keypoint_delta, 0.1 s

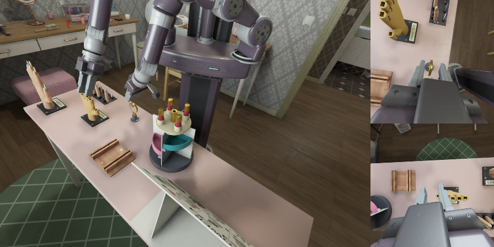R -362 414 625, -25 86 -43, -86 0 50, 31. L -203 478 711, -41 85 33, 63 0 78, 38. Base. Camera 618, 6 66 75, 100 -9 0

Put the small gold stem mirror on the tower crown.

R500500500500500500500500500 L500509500500500500500500500
